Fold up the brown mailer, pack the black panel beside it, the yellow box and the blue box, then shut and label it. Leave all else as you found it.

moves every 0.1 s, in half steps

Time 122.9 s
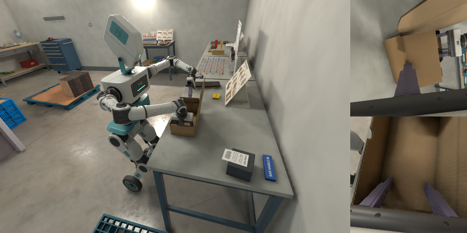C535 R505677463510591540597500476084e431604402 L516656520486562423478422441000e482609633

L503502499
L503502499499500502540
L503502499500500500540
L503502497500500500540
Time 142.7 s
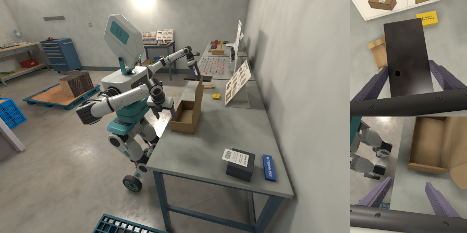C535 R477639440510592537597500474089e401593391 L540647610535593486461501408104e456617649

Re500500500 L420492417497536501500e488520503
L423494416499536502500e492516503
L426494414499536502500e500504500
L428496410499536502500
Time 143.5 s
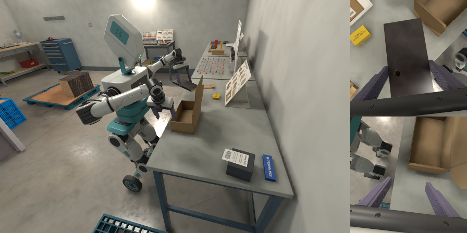C535 R477639440510592537597500474089e401593391 L510645571522593470419501441104e459614648

L465500391497538501500
L472500390498536499500e557434459
L479502388498536499500e559428449
L487502390497536501500e562432438
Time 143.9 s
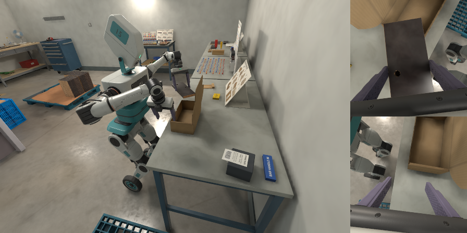C535 R477639440510592537597500474089e401593391 L504645547513593465406501466104e471600639

L496504389497534501500e565440426
L503506388498534499500e564448417
L507506389498534499500e561460409
L507506389497532501500e557472405
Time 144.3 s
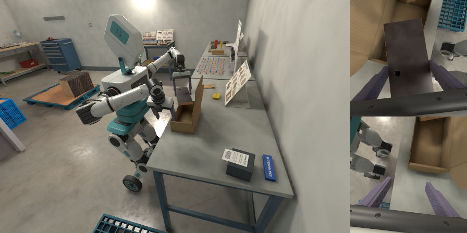C535 R477639440510592537597500474089e401593391 L504647523503593464400500492104e486588621

L507506389496532500500e552482400
L508504390496534498500e547490396
L508504392498532499500e542500394
L506506396498530499500e533506394
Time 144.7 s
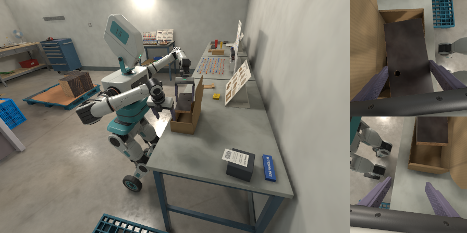C535 R477639440510592537597500474089e401593391 L506648499493593464402499517104e497585597

L506504422496524498500e520508424
L503500464e508504466
R499498502 L501498492e501500494
hold
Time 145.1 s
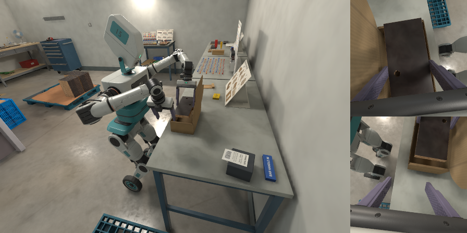C535 R477639440510592537597500474089e401593391 L507649489490593464404500528104e499586587

hold
L509518495
L515538491
L511546494501500503500
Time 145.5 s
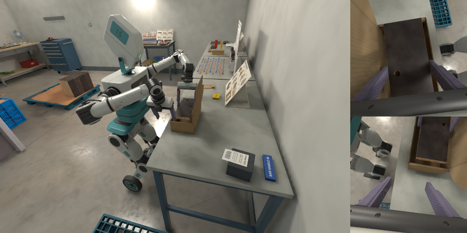C535 R477639440510592537597500474089e401593391 L508653488490593464404500528104e500588586

L507544499
L503550499
L501556498
L500558500
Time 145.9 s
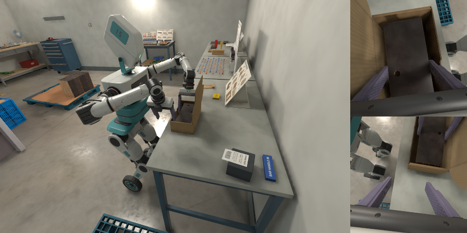C535 R477639440510592537597500474089e401593391 L509665487489593464404499528104e502594585

L497552501e505516498
L499536502
L500522500
L500518500
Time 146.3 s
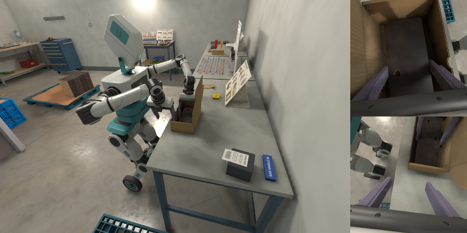C535 R477639440510592537597500474089e401593391 L509674487489593464404499528104e503597584

L500516500
L499510502
hold
L499502502
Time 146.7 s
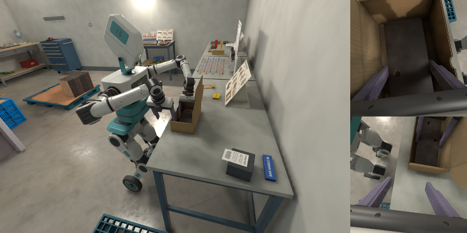C535 R477639440510592537597500474089e401593391 L509676487490593464404500528104e503598584

hold
L500498500500500500500
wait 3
L500500500500500500510
L500500500500500500508
hold
hold
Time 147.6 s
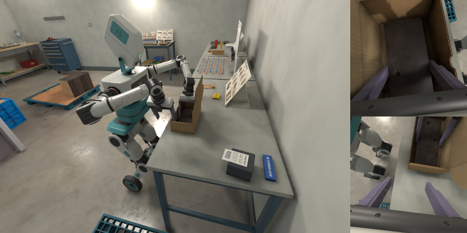C535 R477639440510592537597500474089e401593391 L509676487490593464404500528104e503598584

hold
hold
hold
hold
L500498500
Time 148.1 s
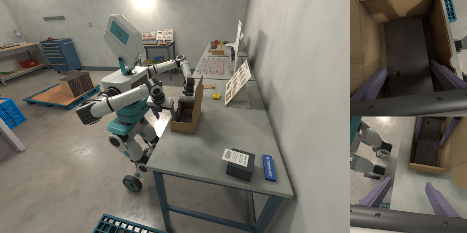C535 R477639440510592537597500474089e401593391 L509676487490593464404500528112e503598584

L500480500502500501500
L499452502
L499426502
L499408502
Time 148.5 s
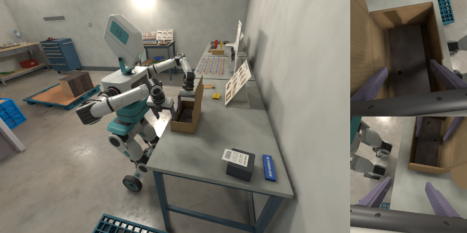C535 R477639440510592537597500474089e401593391 L509664488490593464404500528112e502594585

L493408506
L487418514
L496446540501490503500e482472540
L512474568499478502500e479482567
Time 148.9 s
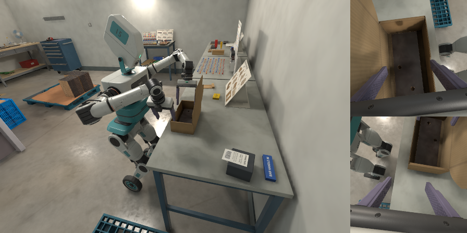C535 R477639440510592537597500474089e401593391 L508649494491593464402499522112e499587590

L523492588500472500500
L529500598502468501500
L532502601502466501500
L532500603502466501500
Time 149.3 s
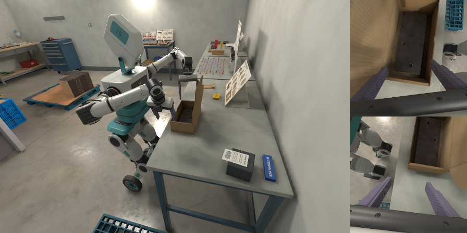C535 R477639440510592537597500474089e401593391 L515648516501593463400499497112e492588610

L530500602502468501500e456516581
L532500603502468501500e454520576
L532500603502466501500e454530571
L531500605502466501500e452532564
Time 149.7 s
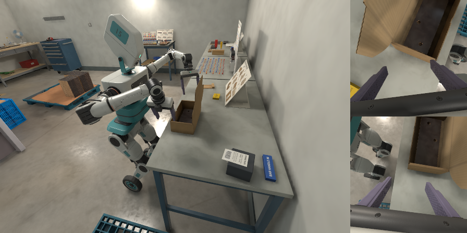C535 R477639440510592537597500474089e401593391 L522648539510593464404499471112e482593628

L532502603502466501500
L536500603503462499500
L543502602503456499500
L548502599502452501500
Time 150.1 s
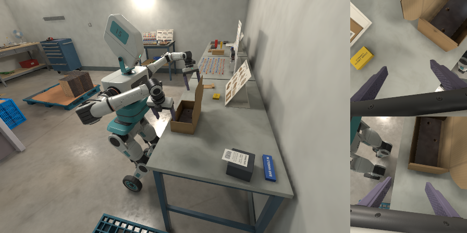C535 R477639440510592537597500474089e401593391 L530649562520593469418499443112e472602640

L561502592502454501500
L572504579503458499500
L587508555503462499500e517484486
L601510529503466499500e536464468
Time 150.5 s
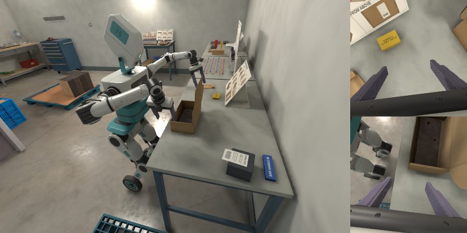C535 R477639440510592537597500474089e401593391 L547650578529593477440499420112e471604641

L607510500503468499500
L606512481501468498500
L599512473501468498500
L590510474502470496500
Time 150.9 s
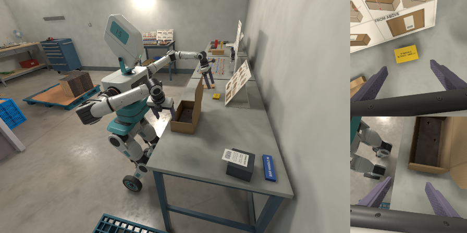C535 R477639440510592537597500474089e401593391 L570653575532593485461499408112e483596628

L559504480502482496500
L524500491
hold
L501500498
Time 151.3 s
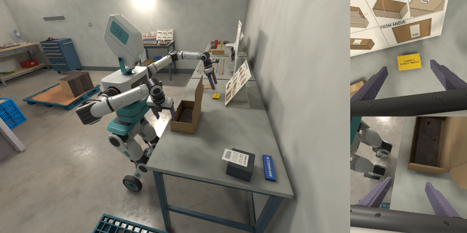C535 R477639440510592537597500474089e401593391 L575653573534593488466500406112e488595621

hold
hold
L506536496
L514572493499500497500
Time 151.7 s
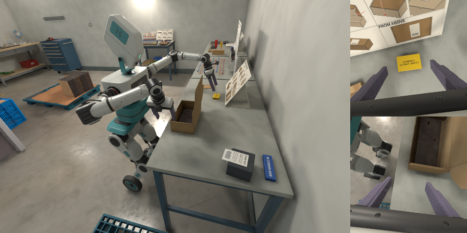C535 R477639440510592537597500474089e401593391 L576658572535593488466500406112e489596621

L520580494
L520568494e515516485
L514552493
L508538497
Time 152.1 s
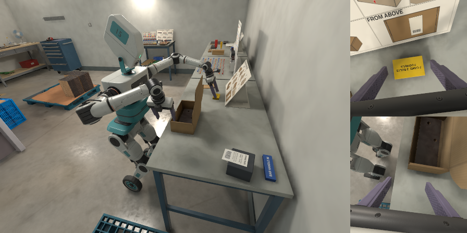C535 R477639440510592537597500474089e401593391 L579672571535593487466500406112e492600619

L504532500
L502530501
L500518500
hold
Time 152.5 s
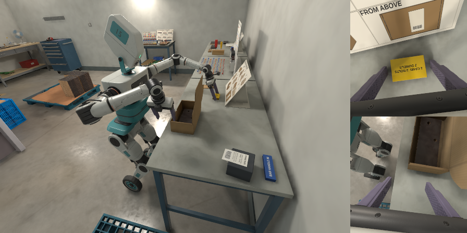C535 R477639440510592537597500474089e401593391 L580677571535593487466500406112e493602618

hold
L500498500500498500460
L500500500500498500460
L500500500500500500460
L500500500500502500460
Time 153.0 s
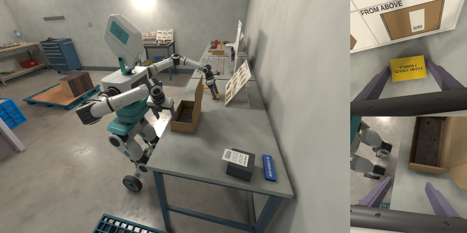C535 R477639440510592537597500474089e401593391 L580677571536593487466500406089e493602618

L500500500500500500460
L500500500500500500490
L500500500500500500490
L500500500500500500490
L500496500
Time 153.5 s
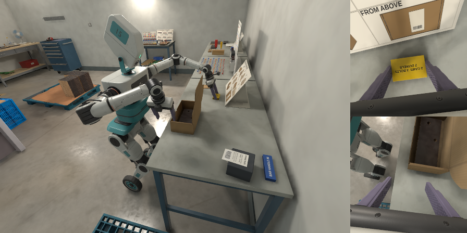C535 R477639440510592537597500474089e401593391 L580677571536593487466500406084e493602618

L498478499
L497456501
L489436504
L481424505
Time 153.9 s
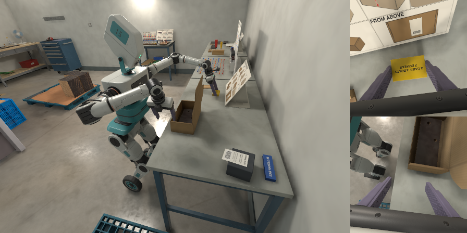C535 R477639440510592537597500474089e401593391 L578666571536592487466500406084e491600620

L468414504
L457414499499502502500e473468521
L445432485499514502500
L435456470502528501500
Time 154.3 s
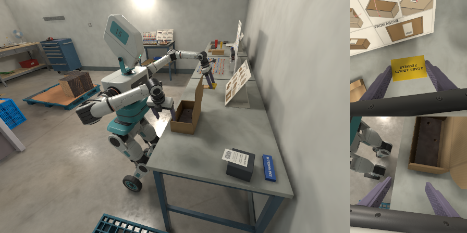C535 R477639440510592537597500474089e401593391 L568650570535592485459500409084e485594625

L426478455502542501500
L417492444499550502500
L413496438499554502500
L410496435499554502500
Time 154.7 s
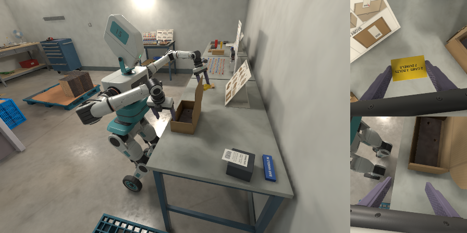C535 R477639440510592537597500474089e401593391 L549647557527592473428501430084e481596630

L412498431499554502500e497498503
L414502428499554502500e502492494
L419502421499554502500
L427502418499554502500
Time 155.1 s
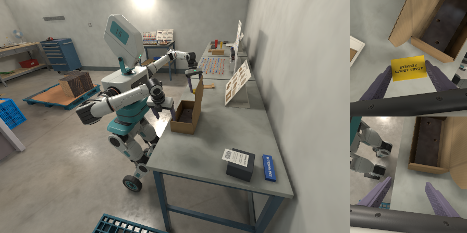C535 R477639440510592537597500474089e401593391 L531647541514593465406501465084e482594629

L435504413499552502500
L441506409500550500500
L447506405500550500500e539480434
L454506404499550502500e539480425
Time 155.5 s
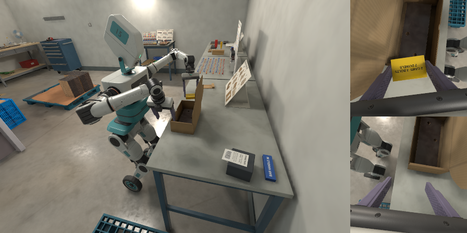C535 R477639440510592537597500474089e401593391 L518649520499593463400500505084e490591617

L463508410499546502500
L468508423498538499500
L481504454498522499500
L493500486
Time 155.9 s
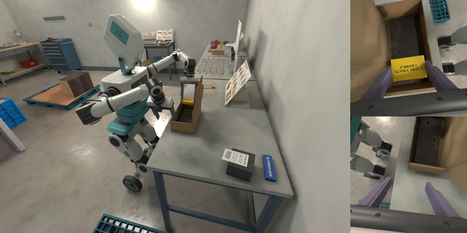C535 R477639440510592537597500474089e401593391 L512650506490593464404500528084e497589602

hold
hold
hold
hold
L510516498
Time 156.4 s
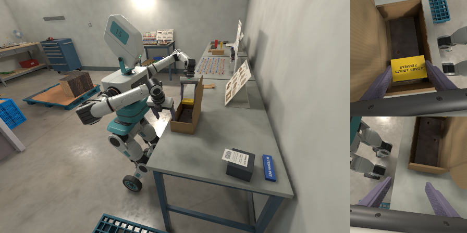C535 R477639440510592537597500474089e401593391 L512650507490593464404500527084e496590603

L518536495
L513546495
L507550499
L503554499
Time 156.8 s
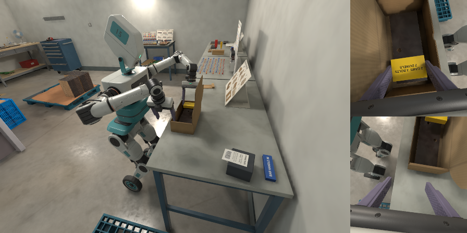C535 R477639440510592537597500474089e401593391 L515659506490593464404500528084e498594601

L502556501e505514498
L500546500e504514500
L500530500e503514503
L500522500e502508501
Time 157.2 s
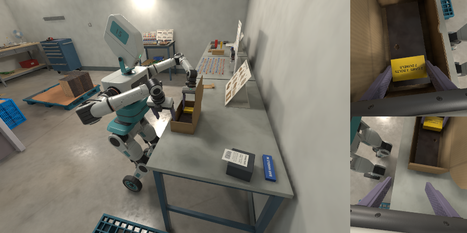C535 R477639440510592537597500474089e401593391 L515670506490593464404500527084e500597601

L500520500
L500512500
hold
hold
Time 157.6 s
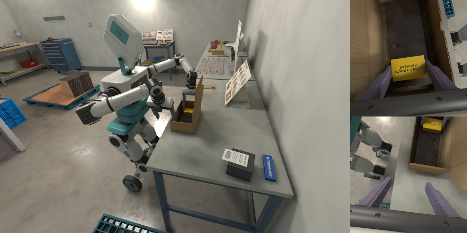C535 R477639440510592537597500474089e401593391 L515672506490593464404500527084e500598601

R500500500500500500475 L499502502500500500510
L499502502500500500508
hold
hold
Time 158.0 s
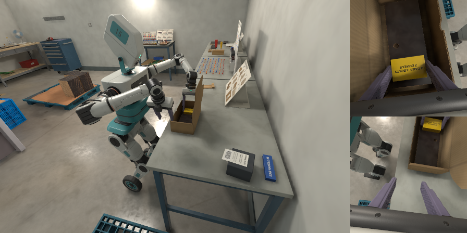C535 R477639440510592537597500474064e401593391 L515672506490593464404500527094e500598601

hold
hold
R490504478497506501500 L500486500
R470510439490516502500 L499460502
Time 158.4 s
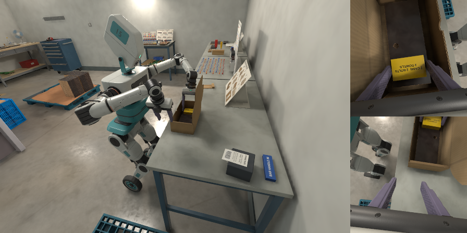C535 R475640436511593535596500471064e399594391 L515670506490593464404500527092e500598601

R456512411488524503500 L499432502
R452512405488526503500 L499414502502502501500
R452516405488524503500 L495412507
R454516406487524505500 L485414515500500500500e481462514
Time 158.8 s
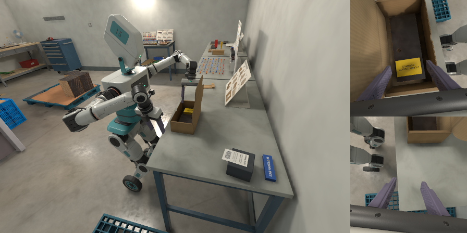C535 R465643415515596524588498453064e385600388 L514652507489593464404500528092e498592602

R454514406487524505500 L483414530e475464526
R452514405485524504500 L488412547e475472533
R452514405485524504500 L496414555
R454514406487524505500 L501414559
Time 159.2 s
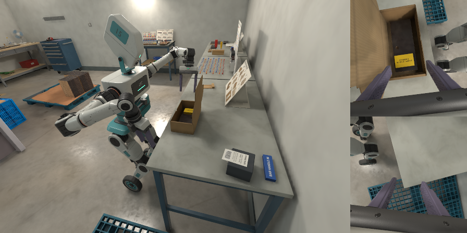C535 R454646394515598512578495437064e375605388 L512632518490593464404500528092e492586609

R454514404487524505500 L500414561
R452516405485526504500 L500414561
R449516406486526507500 L501420559
R452516405489524510500 L500428555e479480513
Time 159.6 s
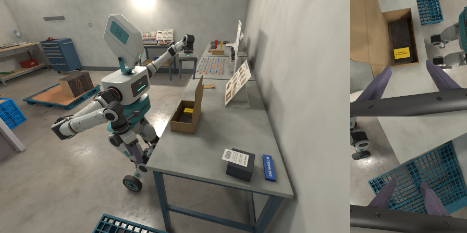C535 R443650373512599500564492424064e368610389 L512613531490592463404500528092e487583616

R452516405489524510500 L500450539
R451516407489524510500 L499478517
R449516406489524510500 L501496503
R451516407489524510500
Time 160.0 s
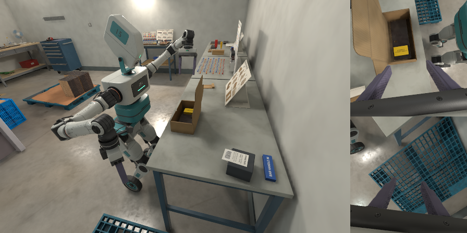C535 R432653352503600492550491414064e366612389 L512609535490593464404500528092e485581617

R451516407489524510500
R451516407489524510500
R450516409489524510500e516486498
R450516409489524510500e523480497
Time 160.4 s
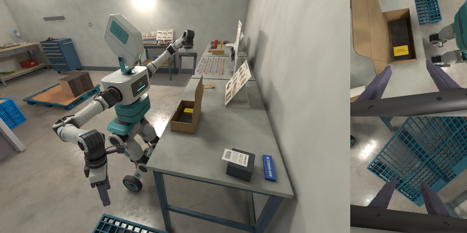C535 R420657332493599486533489406064e369611388 L512609535490593464404500528092e485580617

R452514409489524510500
R455512413489524510500
R468510434491516507500
R488504468
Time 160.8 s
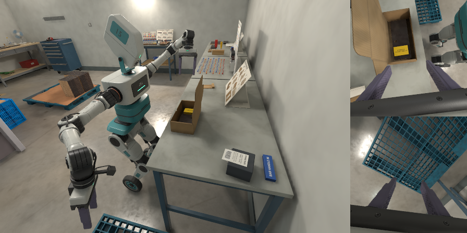C535 R411660316485597482520485403064e377607387 L512609535490593464404500528092e485580617

R499498493496502500500
R503498499
hold
R502496501 L500496500
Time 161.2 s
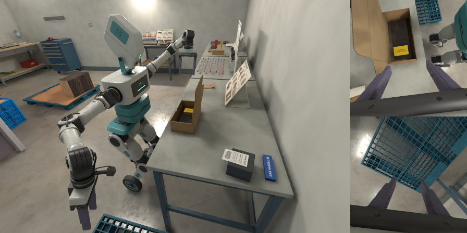C535 R411660316485597481520484403064e377607387 L512609535490593464404500528092e485580617

R502484501e502482501 L500484500e500484500
R500468500e502464501 L500468500e500466500
R500454500e503456499 L500456500e501456498
R500448500e504456500 L500448500e500454496
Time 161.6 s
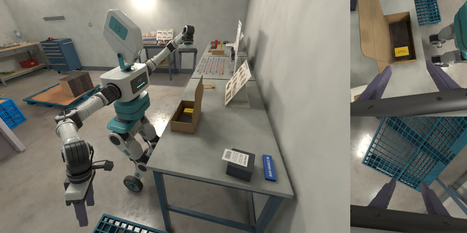C535 R411651316485597481520484403064e377600388 L512600535490593464404500528092e485574616

R500456500e504460500 L500454500e500458496
R500464500e502464501 L500464500e501464498
R500468500e500466500 L500470500e502468501
R502466501e500466500 L500468500e502466501
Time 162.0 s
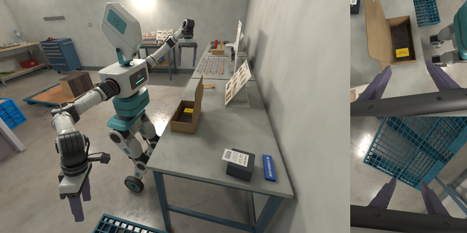C535 R412643316485597481520484403064e377592388 L512592535489593464404500528092e485566616

R500468500e500464500 L500468500e501464503
R500478500e498466499 L500476500e500468504
R500492500
hold
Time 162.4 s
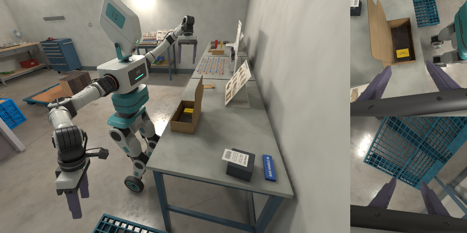C535 R412639316485597481520484403064e377586388 L512588535490593464404500528092e485560617

hold
hold
hold
B500500499
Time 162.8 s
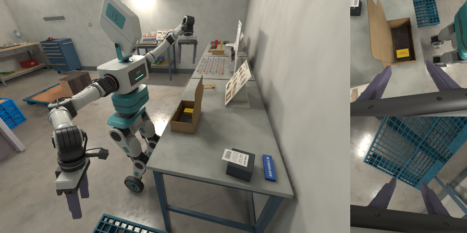C535 R412639316485597481520484403064e377586388 L512588535490593464404500528092e485560617

B499500492
B498500480
R496500498 B497500467
R494502498 L499498497 B495500456
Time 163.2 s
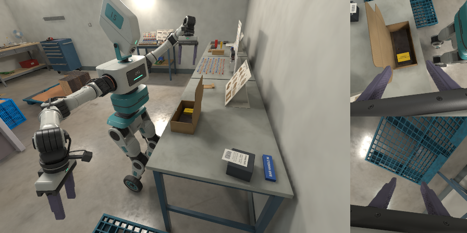C535 R395639315483597482512484402064e368586389 L511588526487593465406500535092e489560612

L499500497 B494500447
R497500501 B494500439
B493501432
R497500501 L501500498 B493501428
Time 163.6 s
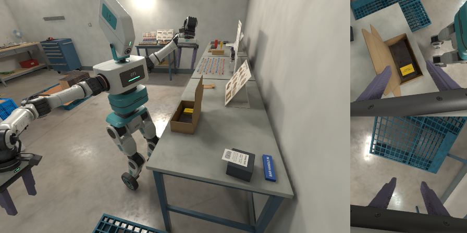C535 R350639321480597485493484402064e340586398 L507588504480593468415500553092e501560594

B493501426
B492500426
B492500428
B493500432
